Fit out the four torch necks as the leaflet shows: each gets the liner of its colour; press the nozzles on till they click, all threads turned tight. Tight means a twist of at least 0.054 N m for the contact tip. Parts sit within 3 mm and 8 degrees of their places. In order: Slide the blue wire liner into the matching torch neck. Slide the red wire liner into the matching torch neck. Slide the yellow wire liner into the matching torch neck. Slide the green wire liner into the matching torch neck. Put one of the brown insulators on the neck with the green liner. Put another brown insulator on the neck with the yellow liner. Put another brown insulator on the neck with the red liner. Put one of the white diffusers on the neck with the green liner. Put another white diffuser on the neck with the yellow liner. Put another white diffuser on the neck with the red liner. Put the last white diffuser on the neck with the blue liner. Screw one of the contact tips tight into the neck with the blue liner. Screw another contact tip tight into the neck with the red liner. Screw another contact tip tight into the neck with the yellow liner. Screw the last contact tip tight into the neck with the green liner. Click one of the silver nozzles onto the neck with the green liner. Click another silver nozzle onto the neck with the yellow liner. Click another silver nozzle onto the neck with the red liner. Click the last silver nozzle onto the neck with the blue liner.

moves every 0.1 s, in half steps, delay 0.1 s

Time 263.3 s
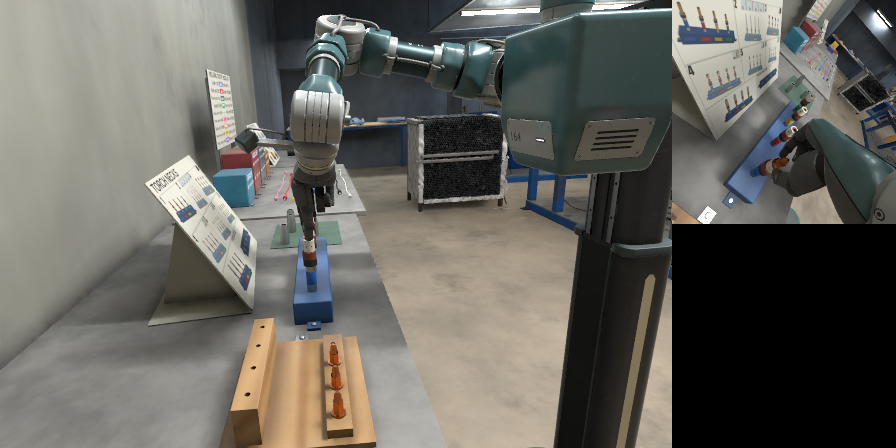C516 R486554428501600500469500595008t516531624i515564625m507544574r490540566l479539560e503473476

R502498498500388500500e513482566
R502498498500388500500
R502498500500386500500
R502498500500386502500
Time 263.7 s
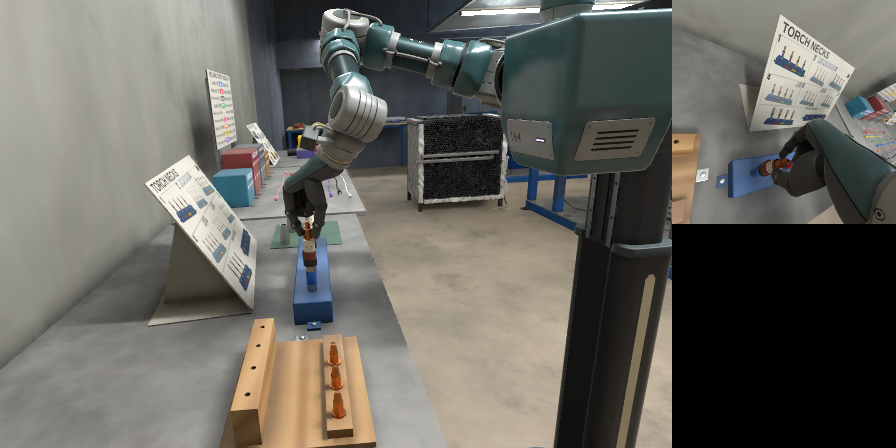C516 R486554428502600501411501546008t516531624i515563625m507544574r490540566l479539560e506468487

R504498499498386502500e538494604
R504500499498388500500
R502500500498390500500
R500500500498396500500e542490566
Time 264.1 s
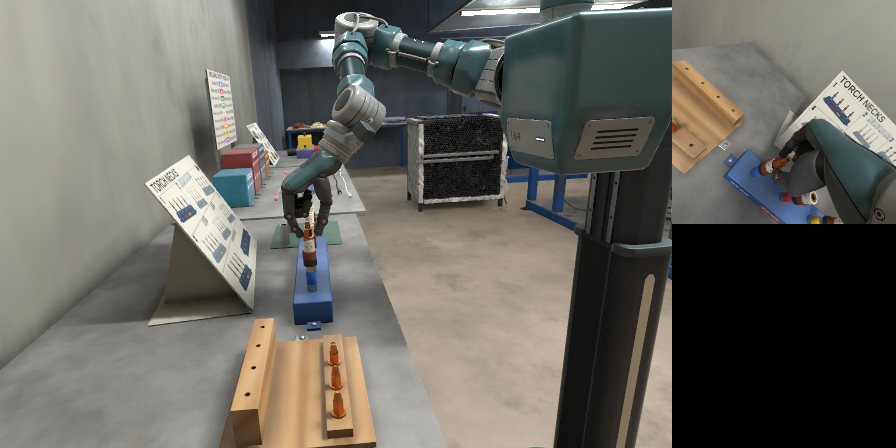C516 R487554428501600501405501469008t516531624i515563625m507544574r490540566l479539560e513466506

R498496500498430500500
R498496498498470500500
R501498496498494500500
R500500498
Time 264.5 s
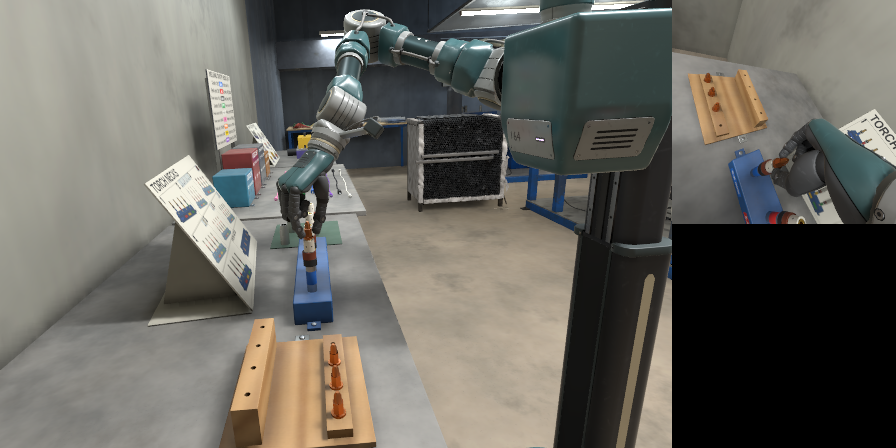C516 R486554428501600501425501433008t516531624i515563625m507544574r490540566l479539560e519464514

R500500500
R500500500500502500500t499504500i500496500
R500500498500504500500e499510506
R502500498500506500500t499504500i500495500e497520506
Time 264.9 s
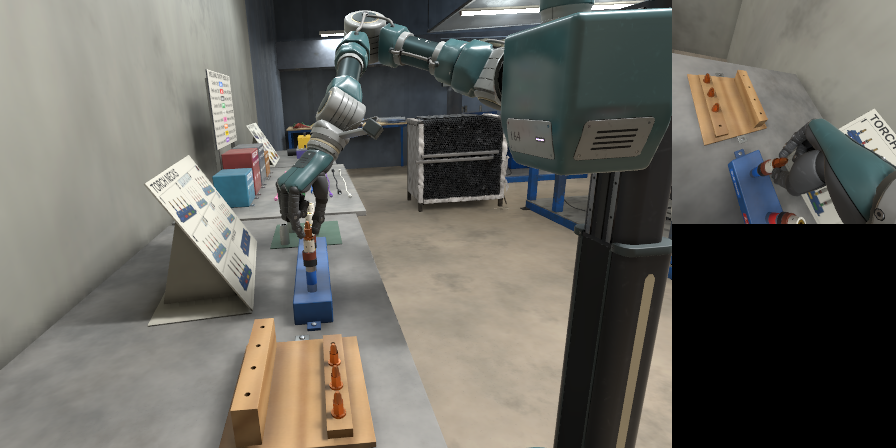C516 R486554428501600500425501434005t515533624i515561625m507544574r490540566l479539560e519465515

R502500498500508500500t500499500i501495500e497522510
R502500498500512500500t501504499i501496499m500500499e496520503
R502500498500518500500t501510497i501491497m500500497r500501498l500500498
R504500499500530500500t502515495i502487495r500500497
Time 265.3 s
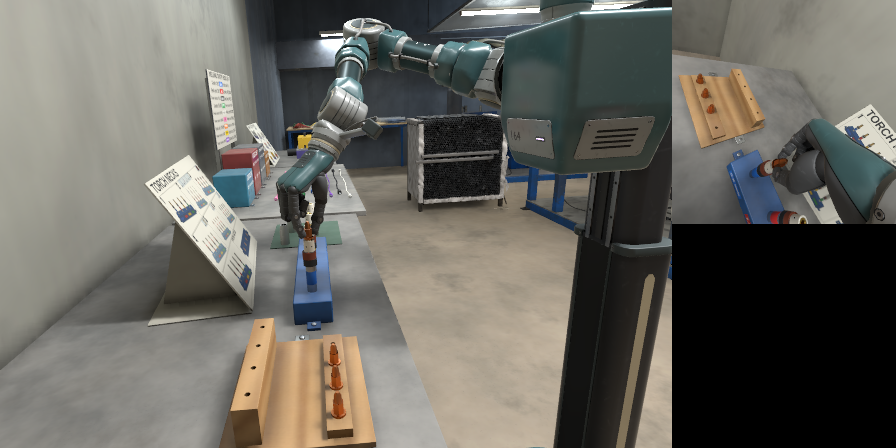C516 R486554428501600500421501439003t515534624i516559626m507544574r490540566l479539560e518468516

R504500497502550500500m500500497r500500497l501500497
R504500497502572500500t501512497i502488496m500500497r500500497
R503500496502594500500t502510497i502490496m500500497r500500497l501501498e460502426
R503500496500608500500t503511497i502489496m500500497r500500497l500500498
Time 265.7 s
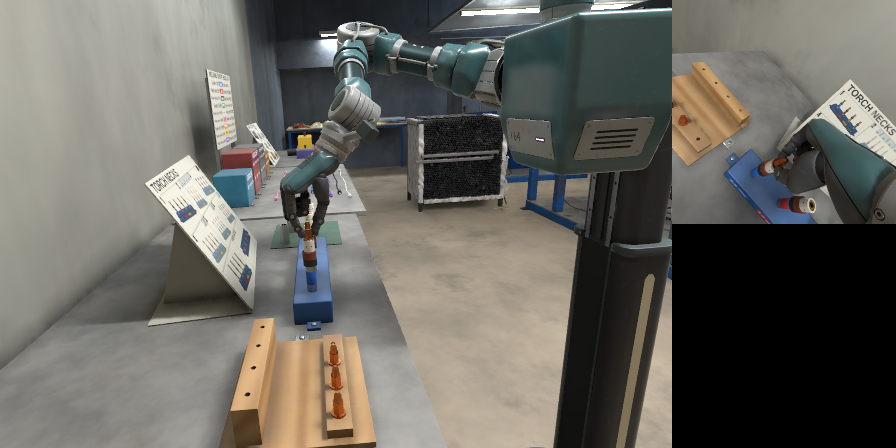C516 R486554428501600500404501474000t514536624i516558625m507544570r490540562l479539556e514470512

R503500496500614500500t504513496i502487495m500500497r500500497l500500498
R503500496502616500500m500500497l500500498e463512400
R503500496502616500500m500500497r500501497l500501498e473502400
R503500496502616498500t505514496m500500497l500501498
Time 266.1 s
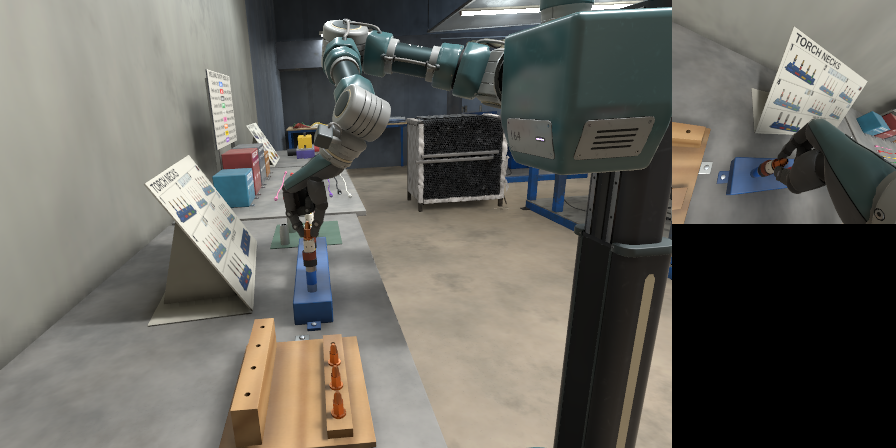C516 R486554428501600500413501549000t513536624i516558625m507544566r490540559l479540554e506472493

R503500496502616498500l500501498e486512427
R501500496500616498500m500501498r500501499
R501500496500616500500e490524452
R501500496500616500500
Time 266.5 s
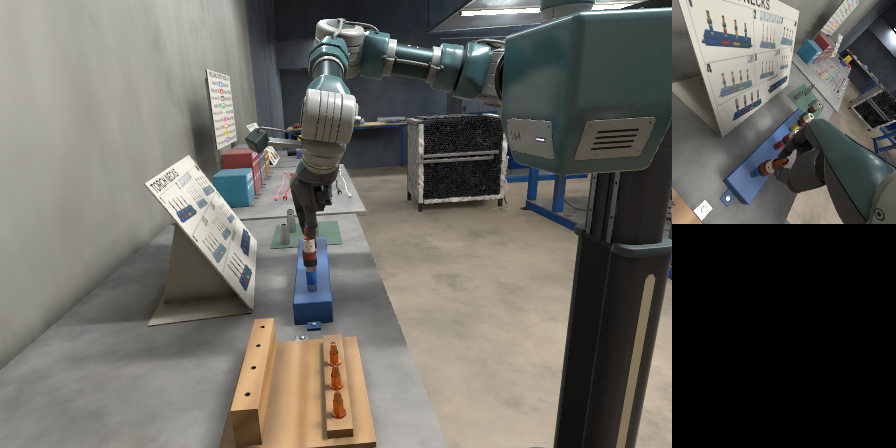C516 R486554428501600500474500597000t513536624i516558625m507545563r490541557l478541551e503474478

R501500496500616500500t506513495r500502499l500501499
R500500498500616500500
R500500498500616500500
R500500498498616500500e497522522
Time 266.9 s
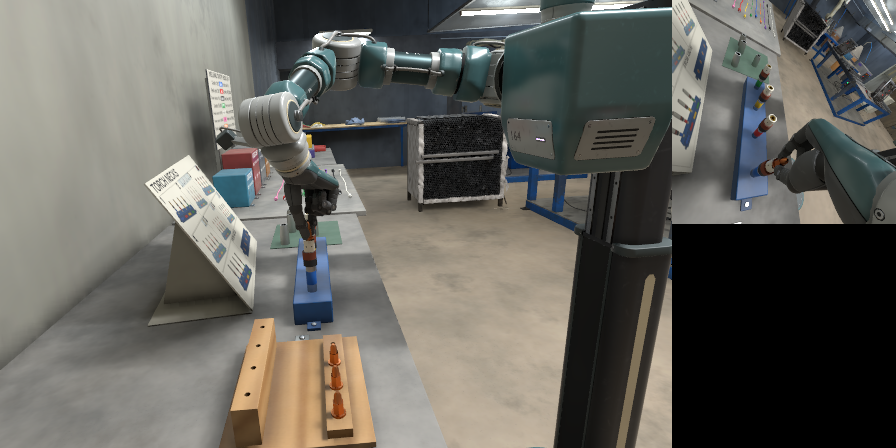C516 R486555428500600501550499586000t514536624i516558625m507545563r490543556l478542551e502480475

R498498498498616500500
R498498498498616500500
R498500500498618500500
R498498500498618500500
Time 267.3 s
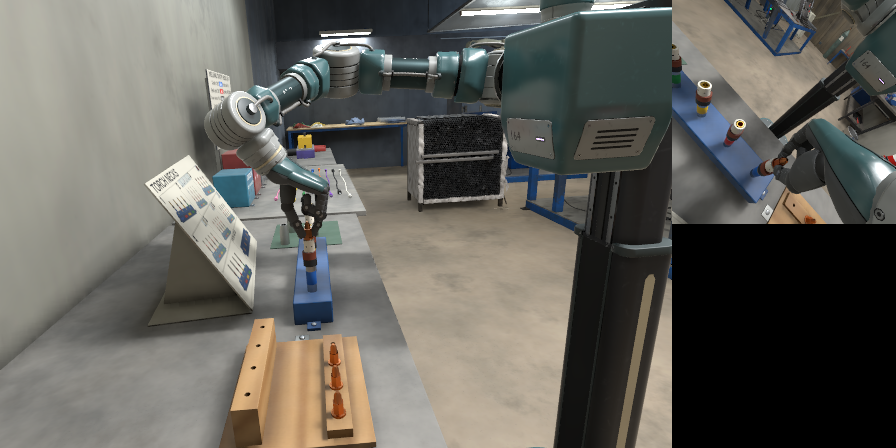C516 R486555428501600501597499525000t515536624i516558625m507545563r490543556l478542550e502484481

R500498500498618502500e522498592
R500498500498616502500
R500498500498616502500
R500498500498616502500
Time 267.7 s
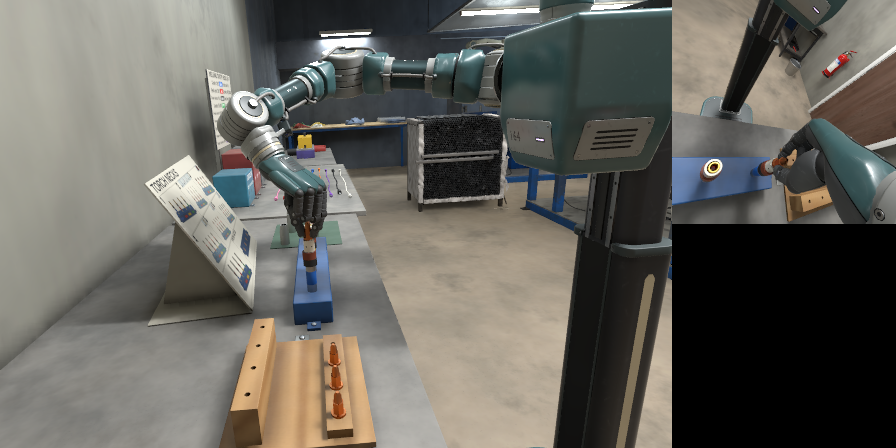C516 R486555428501600501586500448001t515536624i516558625m507545563r490543556l478542550e505484498

R500498500498618502500e547470587
R500498500498616502500
R500498500498610502500
R500496500496594501500
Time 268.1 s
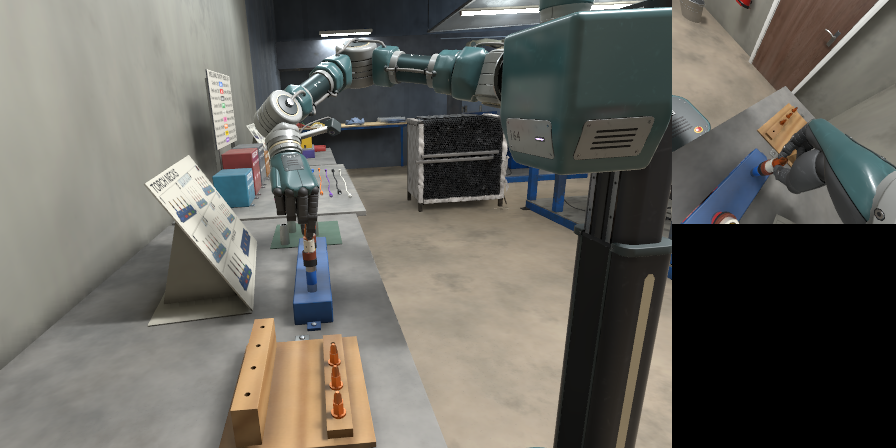C516 R486555428501600502524501403000t515536624i516558625m507545563r490543556l478542550e514479514

R500496500496558501500
R500496500498524502500
hold
Rt504508498i501491497
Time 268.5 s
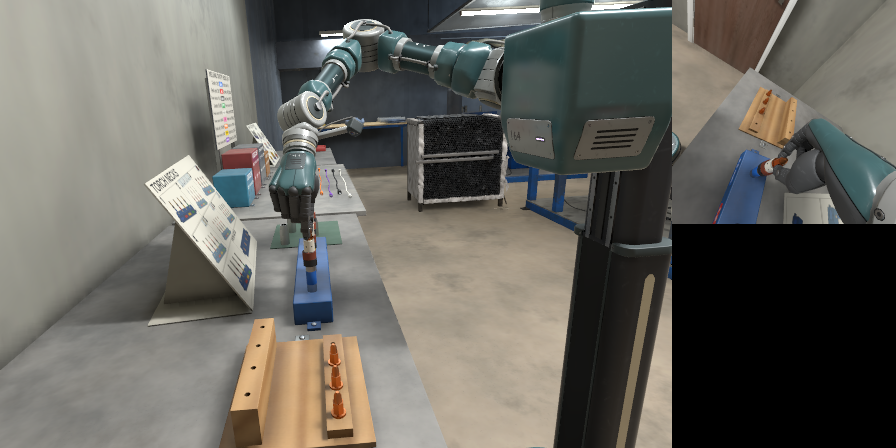C516 R486555428502600500489500401001t516536624i516558625m507545563r490543556l478542550e518469517

Rt502504499i500495498l500500501
R502498498500492502500t501502499i500497499
R502498498500478500500t499501500i501500500l500500499
R502500498502456500500t499500500i500501500l500500499
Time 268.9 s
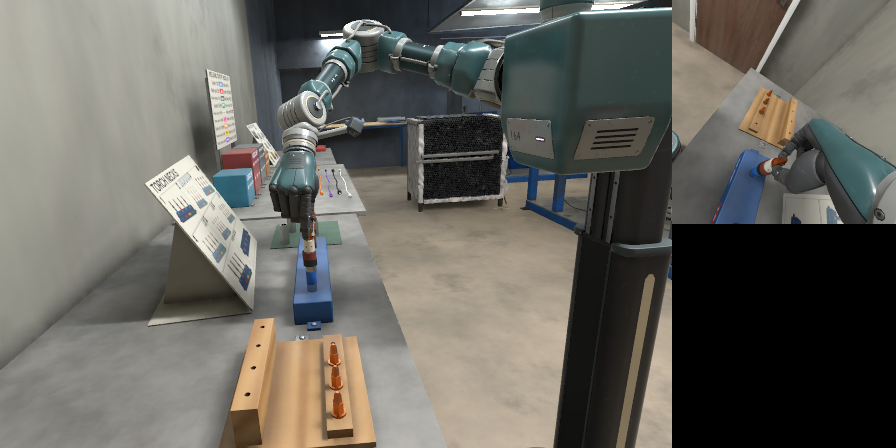C516 R486555428501600500492500400002t517535624i516559625m507545563r490543556l478542551e518469517

R502500498502432500500t499499500i500501500
R503500496500410500500t500498500i500501500
R503500496500396500500
R503500496500388500500i500500499e454536423
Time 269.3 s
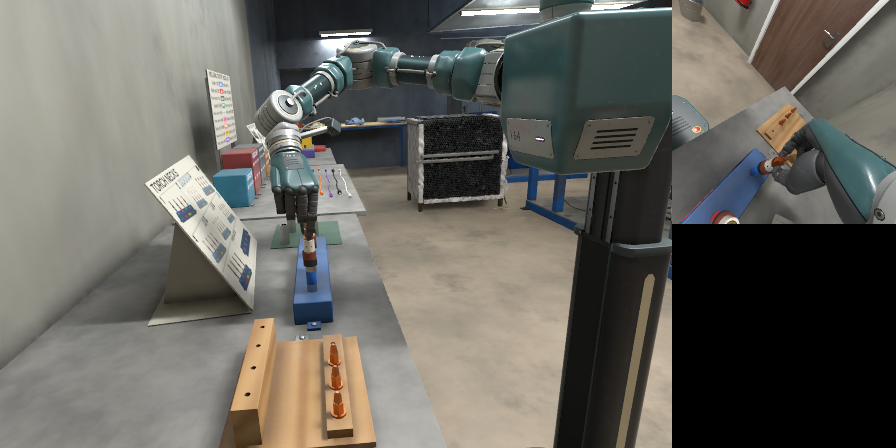C516 R486555428501600500541500409005t516533624i516562626m507545563r490543556l477542550e514479515

R503500496500386500500
R503500496502384500500
R504500497502386500500
R504500497502386500500m500500502r500499501l501500501e475500404
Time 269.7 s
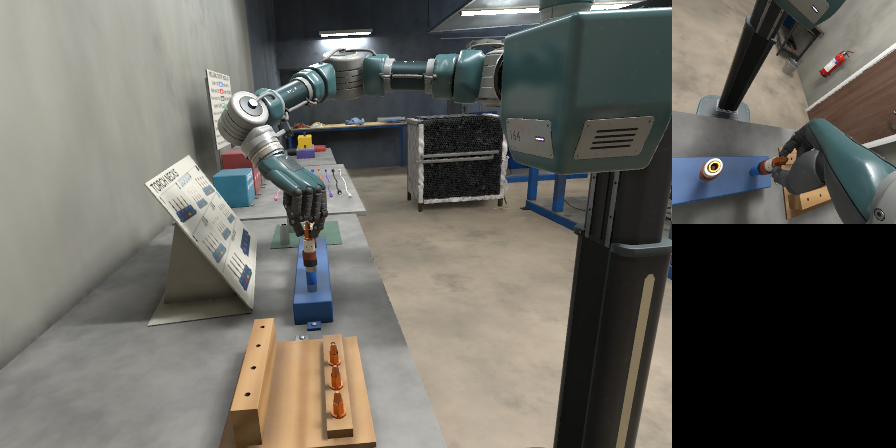C516 R486555428501600499594499465006t516533624i516563625m507545563r490543556l477542550e506485499

R504500499502386500500t499499500
R502500498504384503500t499498500m500501504r500499502l500499503
R502500498504386503500m500499506r500498506l501498506
R502498500502386502500i500501500m499499504r500500505l500499503
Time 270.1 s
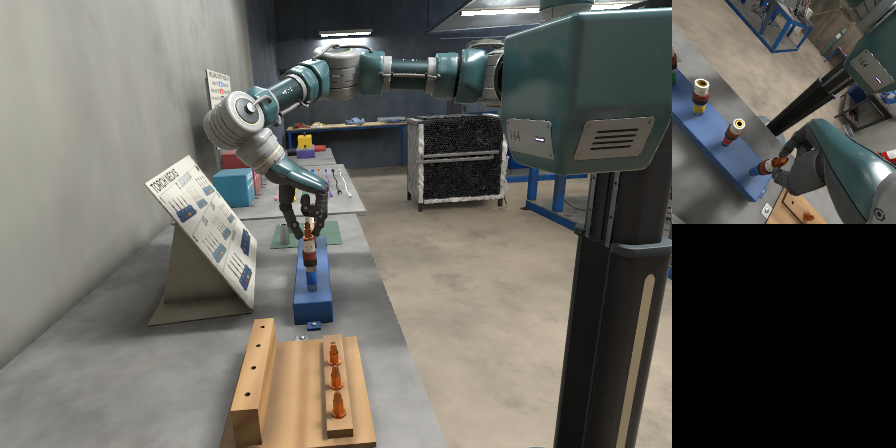C516 R486555427502600499591499541007t515532624i516562625m507545566r490542558l478541552e502485482

R502498500502386502500m499498505r500499503l501499505e501474462
R502498500502384502500m500499504r500500502l501498503
R502500498502386502500l501499503
R502500498502386502500m500500502r500500502
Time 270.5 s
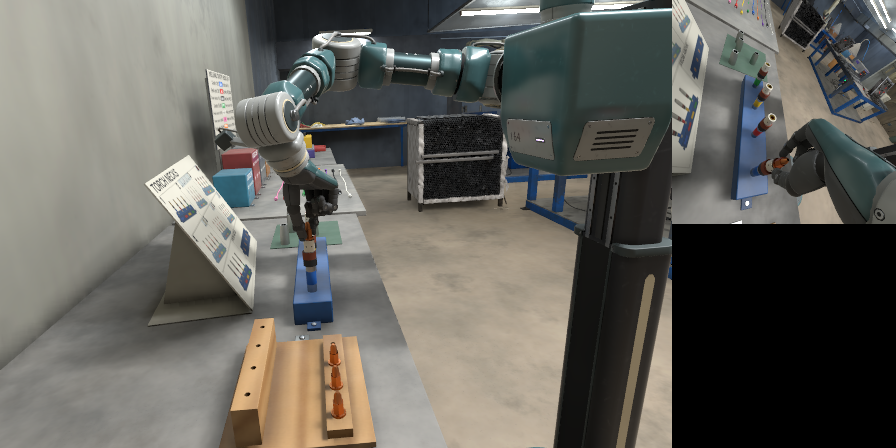C516 R486555428501600500535500594007t515531624i516564625m506543572r490541563l479539558e502481475

R502500498500386500500r500500502l500500501
R502498498500386500500e510462530
R504498501500388500500t500499500r500500502
R504498501500388502500r500499501
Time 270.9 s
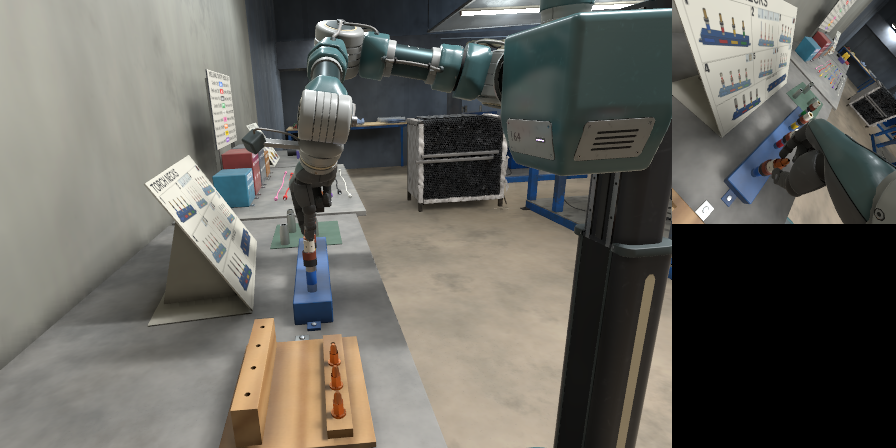C516 R486555427501600500458501591007t515531624i516564625m506543574r490541565l479539559e503475478

R504500501500386500500
R502500500500386500500
R502498498500386500500e530480591
R502498498500388502500
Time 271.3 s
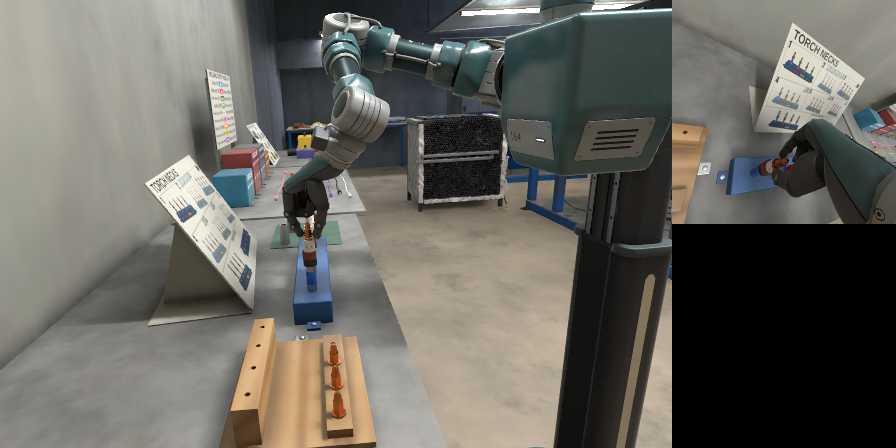C516 R486555428502600500406501534008t515530624i516564625m506543574r490540566l479539559e507469491

R502498498500388502500
R502500500498388500500
R500498500498390500500e546490579
R500498500498414500500
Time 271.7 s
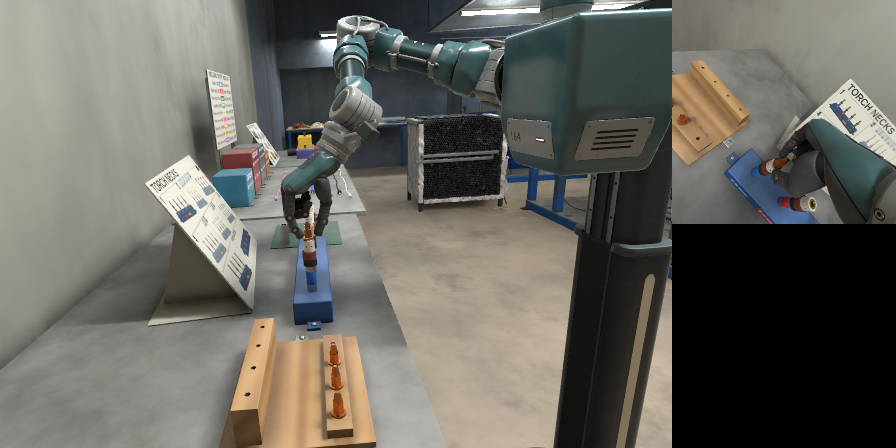C516 R486555428501600501409501458008t515530624i516564625m506543574r490540566l479539559e514468509

R498496498498454500500
hold
R500500498498500500500
hold
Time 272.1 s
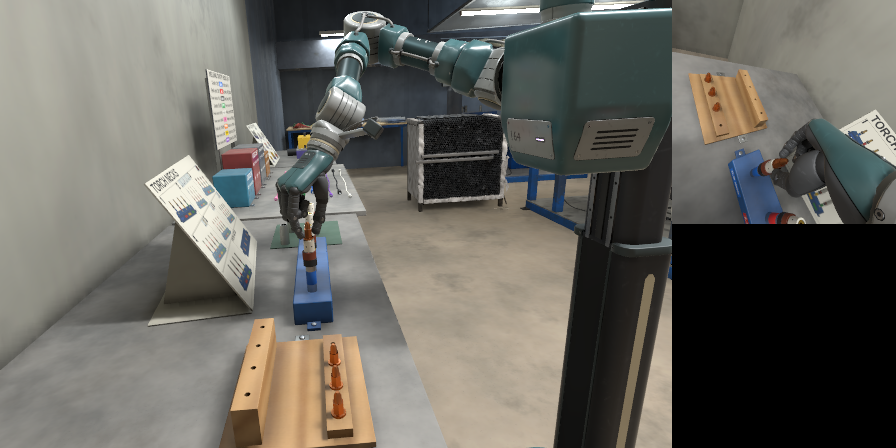C516 R486555428501600501426501433008t515530624i516564625m506543574r490540566l479539559e518465515

hold
R502498498500502500500t500502500
R502500498500504500500t500505500i500497500e499516508
R502500498500508500500e497524510
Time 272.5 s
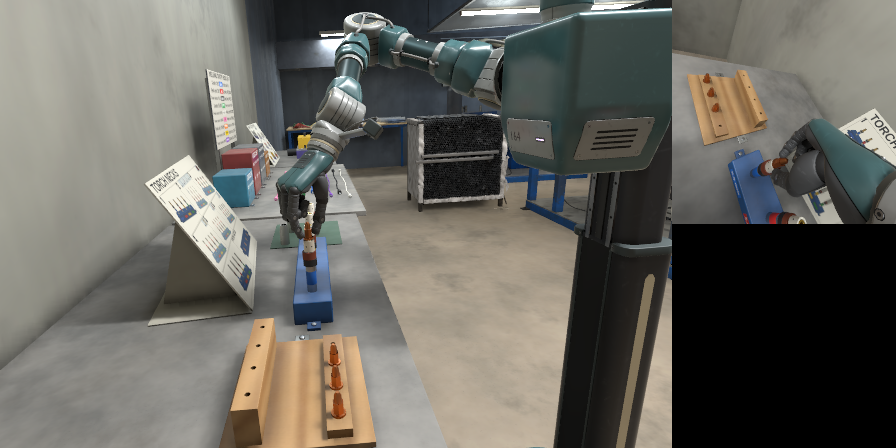C516 R486554428501600500425501434007t515531624i516564625m506543574r490540566l479539559e519465515

R502500498500510500500t500504500e497524510
R502498498500516500500t500499500i500497500
R502500498500524500500
R503500496502542500500t500501500i500501500
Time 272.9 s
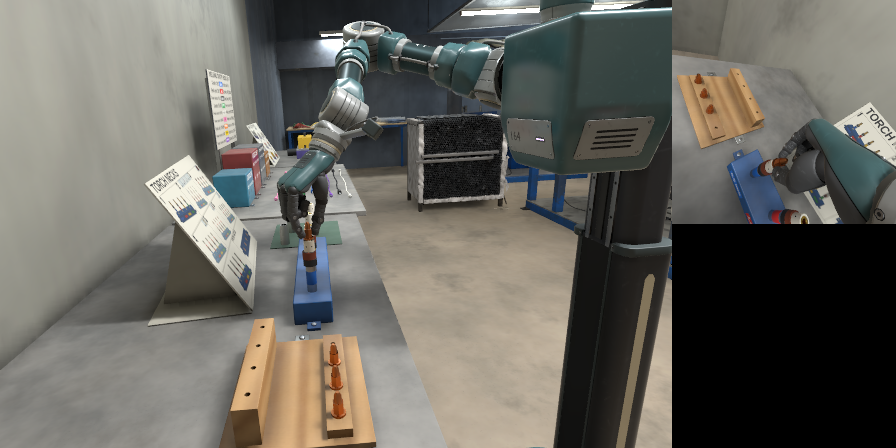C516 R486554428501600500419501441004t515533625i516561625m506543574r490540566l479539559e518469517

R503500496502562500500t500507498i500496498
R503500496502586500500t501512497i501491497m500500497r500500497l500500498
R503500496500604500500t501515495i502488496l501500497e457502415
R503500496502612500500m500500497r500500497
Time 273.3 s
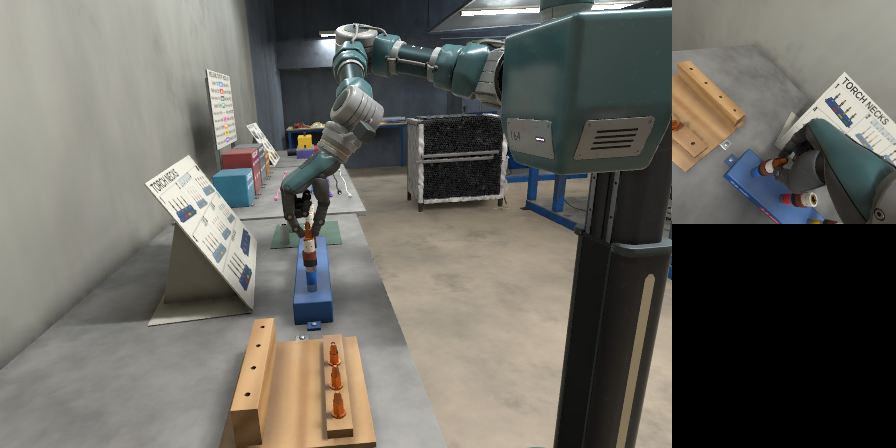C516 R486555428501600500401501484000t514536624i516559624m506543572r491540564l479539558e513472510

R503500496502614500500t503513496m500500497r500500497l501501497
R503500496502616500500m500500497e469506399
R500500498502616500500m500500497r499500497l500500498
R500500498502616500500m500500497r499500497l500500498e483512415
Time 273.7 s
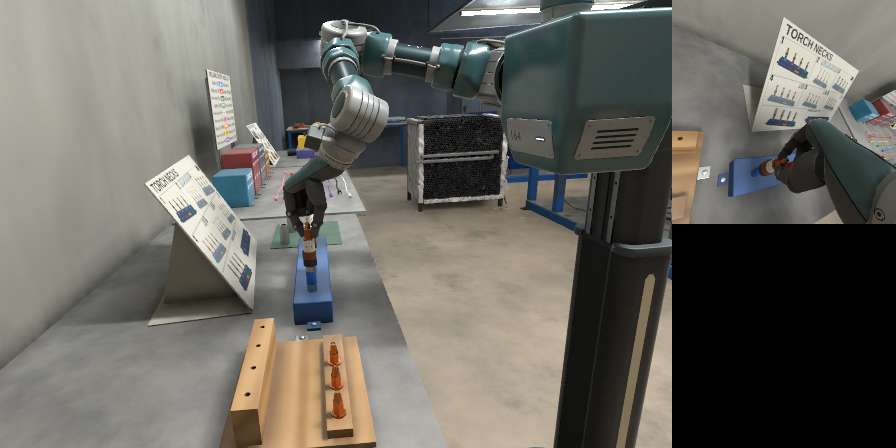C516 R486555428501600499419501559000t513537624i516558624m506543568r491540561l479540555e506473491

R500500498502616500500e489512434
R501500496500616500500t505513496m500500497r500501498l500501498
R501500496500616498500
R500500498500618498500
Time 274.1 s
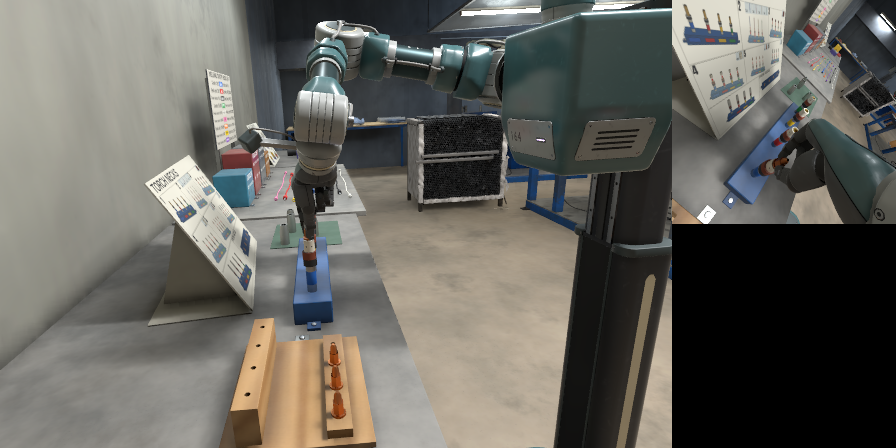C516 R486555427500600500485500599000t513537624i516559624m507544565r490540558l479540552e503475477

R500500498500618500500t505512496m500501498r500501499l500501499
R500500498500616500500
R500500498498616500500e498518516
R500500500498616500500m500501500r500501499e502496527
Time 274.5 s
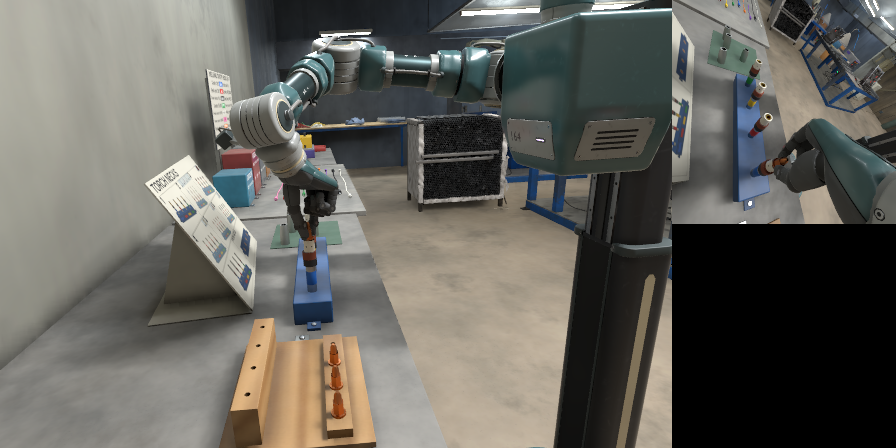C516 R486555427501600501560499580000t514537624i516559625m507544563r490541557l478541551e502482475

R500498500500616500500
R500500498500616500500
R500500500498618500500
R500498500498618502500
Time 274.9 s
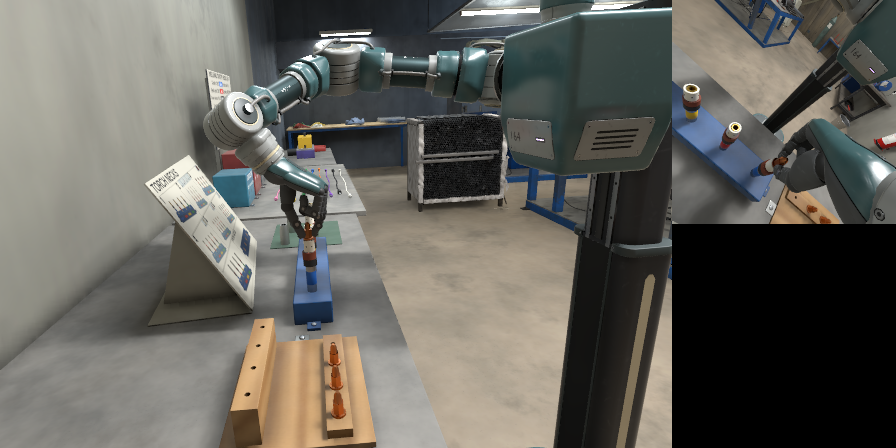C516 R486555427501600502599499513000t515537624i516559624m507545563r490542556l478541551e502483482

R500498500498618502500
R500498500498616500500
R500498500496616499500
R500498500498616502500
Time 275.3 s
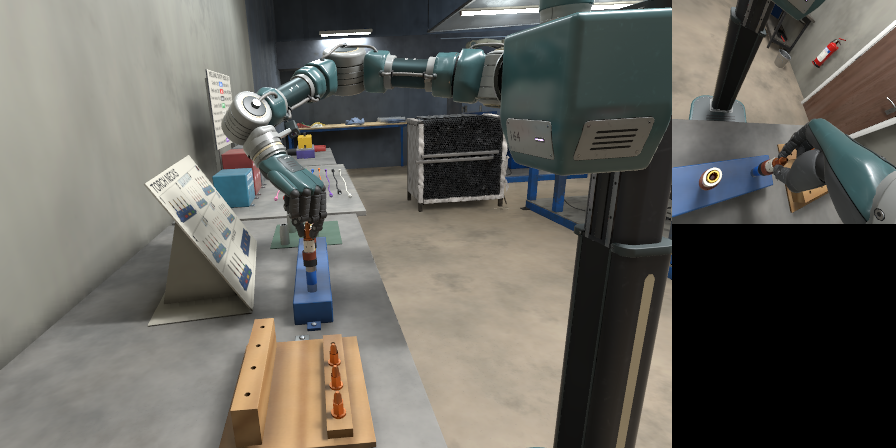C516 R486555428501600501579500439000t515537624i516559625m507545563r490542556l478541551e506483500

R500498500498616502500
R500498500498614502500e545442555
R500498500498606502500
R502496498498574502500
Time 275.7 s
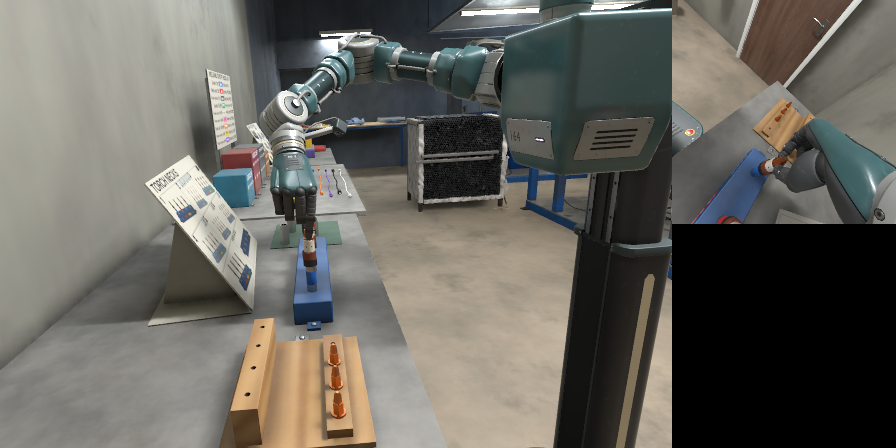C516 R486555428502600501513501401000t515537624i516559625m507545563r490542556l478541551e515476515

R502496498498534502500
R500498498
hold
hold
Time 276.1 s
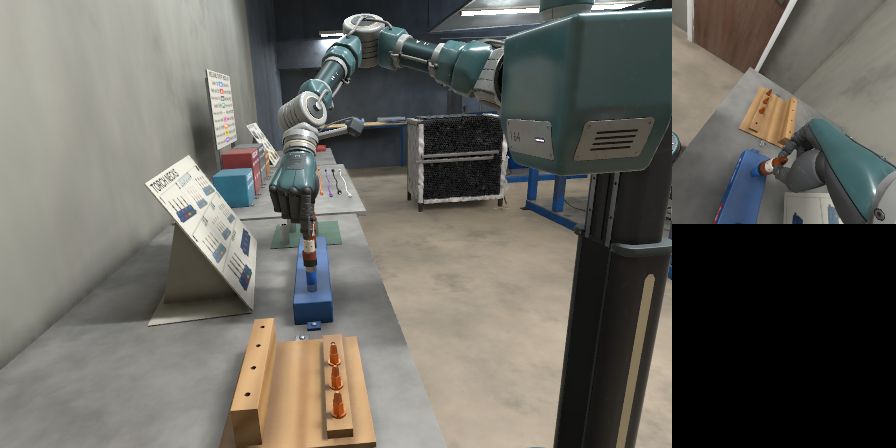C516 R486555428502600500489500401000t516537624i516559625m507545563r490542556l478541551e518466515

hold
hold
R501498496
hold
hold
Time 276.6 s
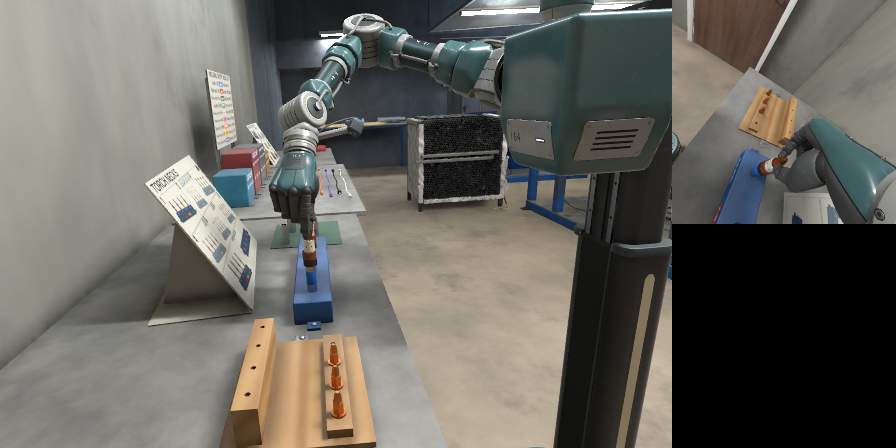C516 R486555428501600500489500401000t516537624i516559625m507545563r490542556l478541551e518466515

R501498496500488500500t502511496i501491497r500501500
R501498496500470500500t501504499i500496499
R501498496500444500500t500499500i500501500r500499500
R501498496500422502500r500499500
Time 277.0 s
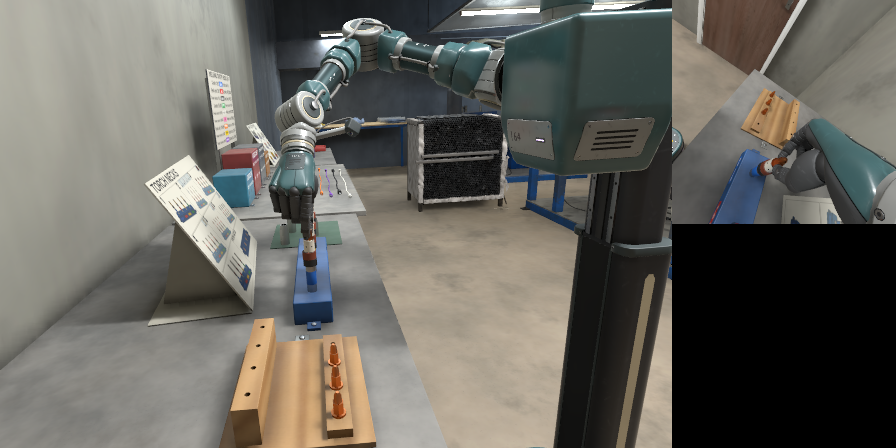C516 R486555428501600500498500400001t517536624i516559625m507545563r490543556l478541551e517470516

R501500496500402500500t499499500i500502500
R503500496500392500500
R504500497500386498500
R504500497500386500500
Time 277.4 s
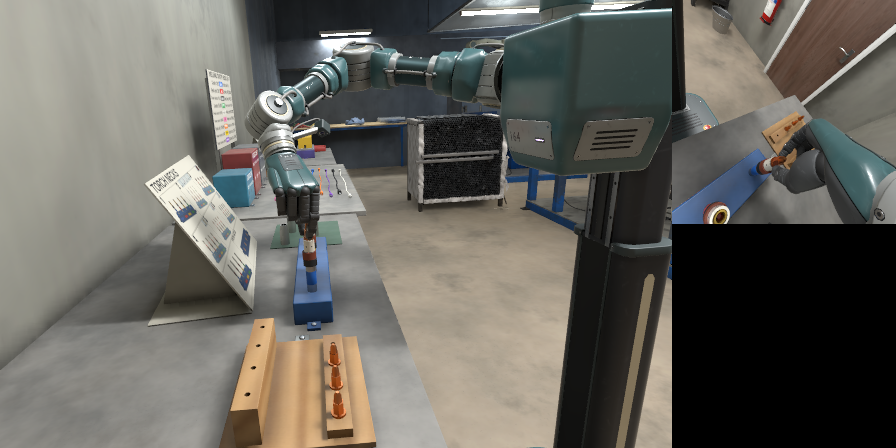C516 R485555428500600500556500417004t517534624i516562625m507545563r490542556l478541551e511481510

R504500497502386500500e461512398
R504500497502386500500
R504500499502386500500
R504500499502386500500
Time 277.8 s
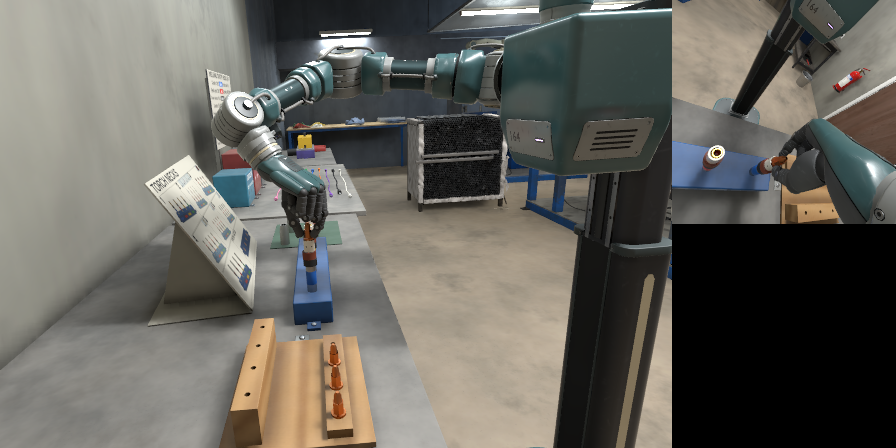C516 R486555427501600499598499481004t517534624i516562625m507545563r490542556l478541551e504484492

R504500501502386500500
R502500498502386502500e494484437
R502500498502386502500
R502498498502384502500
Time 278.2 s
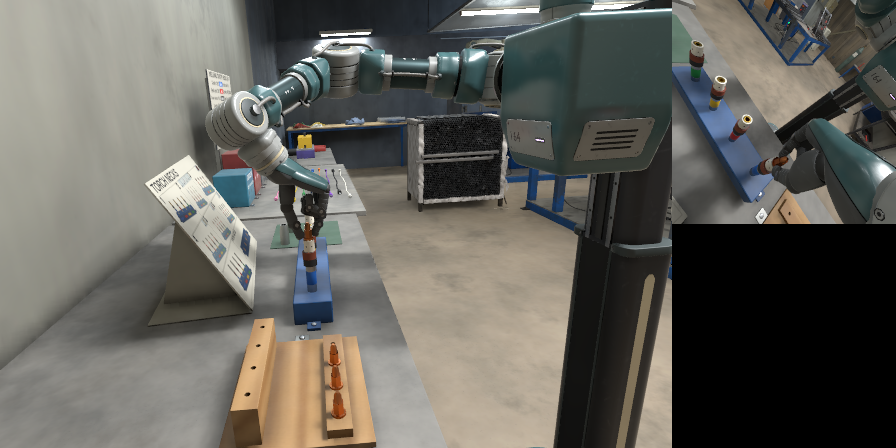C516 R486555427502600499583499556004t517534624i516562625m507545563r490542556l478541551e502483478

R502500498502386502500
R502500498502386502500
R504500499502386500500e507466505
R504498499502386500500
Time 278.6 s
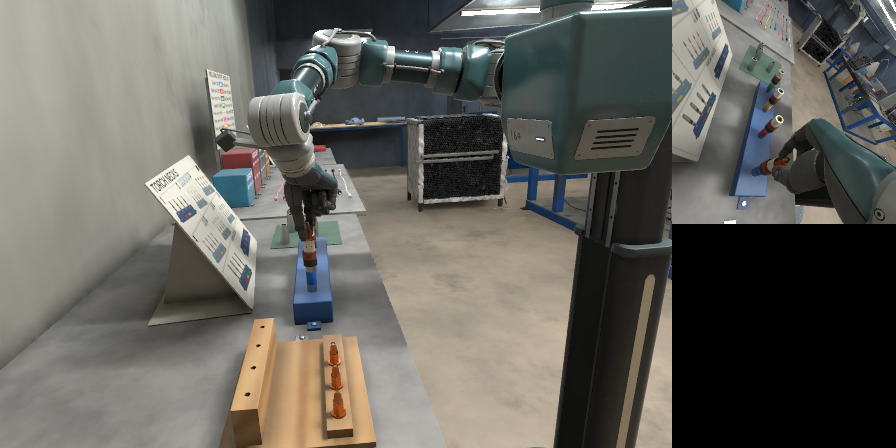C516 R486555427501600500518500598005t517534624i516562625m507545563r490542556l478541551e502478474

R504498499500386500500
R502498498500388500500
R502500500500388500500
R502500500500388500500t500498500m500500501r500500501l500500501e520470573
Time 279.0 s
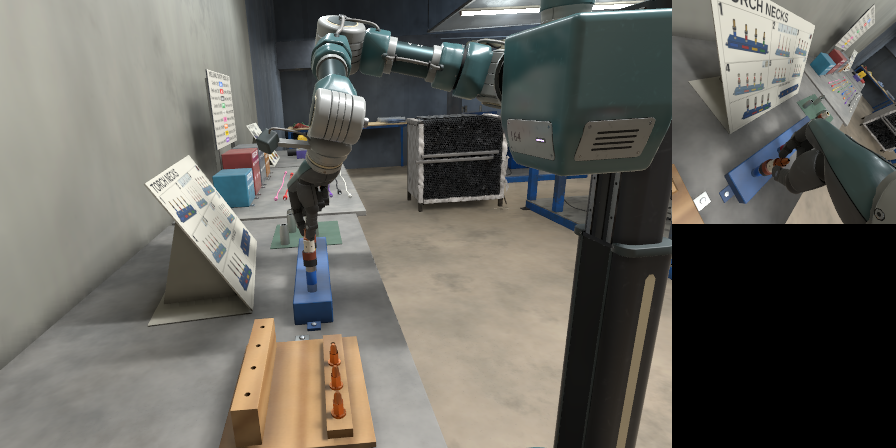C516 R486555427501600500443501582004t517534624i516562625m507545563r490542556l478541551e504472481

R504498501500386500500i500498500
R504498499500386502500
R502500498498386500500t499498500i500499500m500498503r500499502l501499502
R502500500498388500500i500501500m500499505r500500503l501498503e543498601
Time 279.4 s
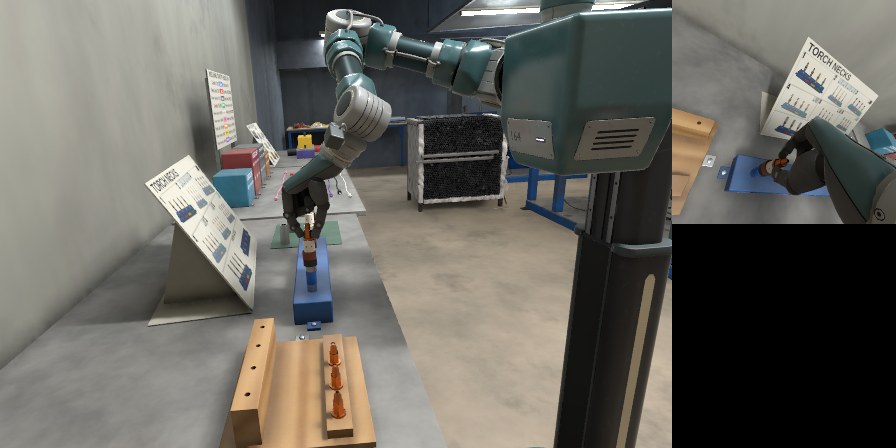C516 R486555427501600501402501517006t516533624i516561625m507545564r490542557l478541552e509467496

R500498500498390500500m500499505r500500503
R500498500498396500500m500500505r499500503l500499503
R498498500498430502500i499501500m500500505r499500503l500499502
R498496498498470502500m500499503r500500503l501499502
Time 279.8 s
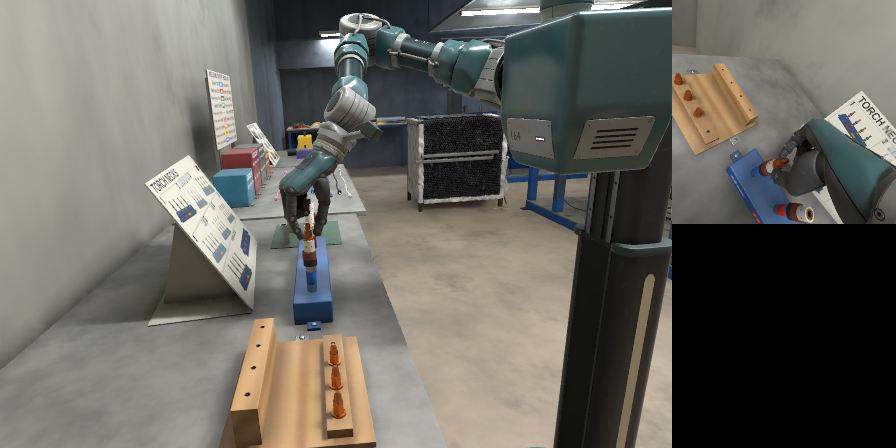C516 R486555428501600501417502444007t516531624i516562625m507543569r490541561l479539555e517466513

R500498498498494500500m499500502r500500502l501500502
Rm499500502r500500502
Rr500500502l500500501
R502500498t499505500i500496500r500499502l500500502
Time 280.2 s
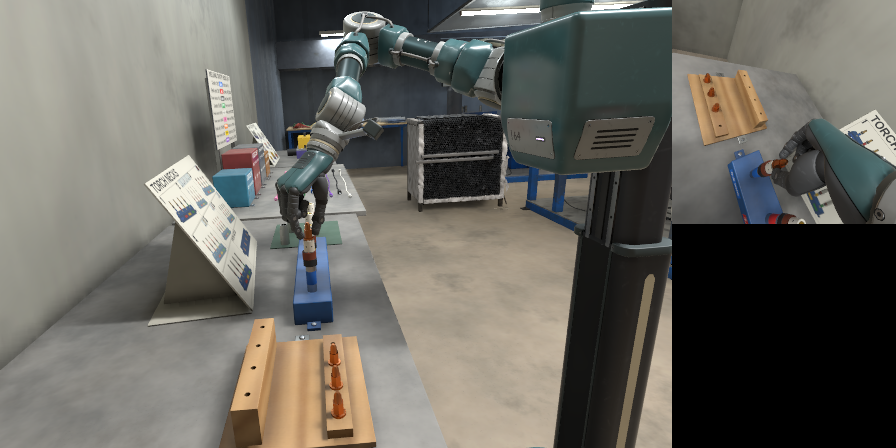C516 R486555428501600500425501433007t516531624i515563625m506543573r490541564l479539558e518465515

R502500498500504500500
R503500496500506500500t500505500e498512502
R503498496500508500500t500500499i500496500e497522506
R502500498500512500500t501506498i501496499e497520508
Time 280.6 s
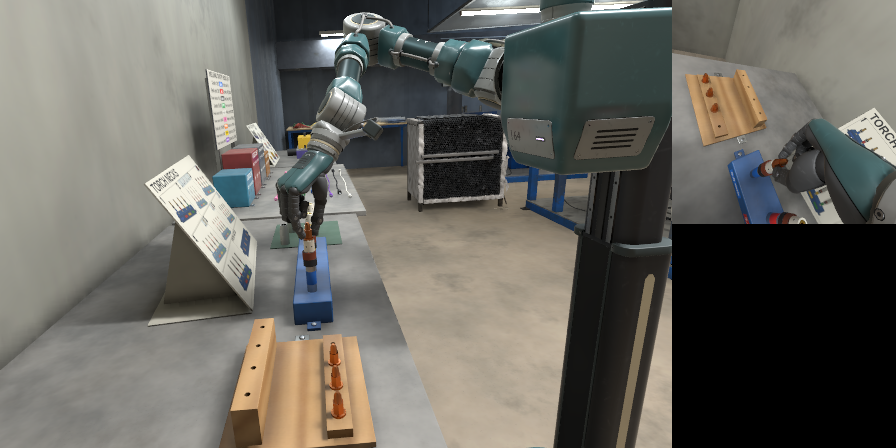C516 R486555428501600500424501435003t515534625i516560625m506543574r490540566l479539560e518466515

R502500498500518500500t502517494i503486495m500500498r500500498l500501498
R502500498500530500500t503527490i504478490m501500497r500500497l501500497
R503500496502548500500t503528488i504475488r500500497l501500497
R503500496502572500500m500500497r500500497l501500497
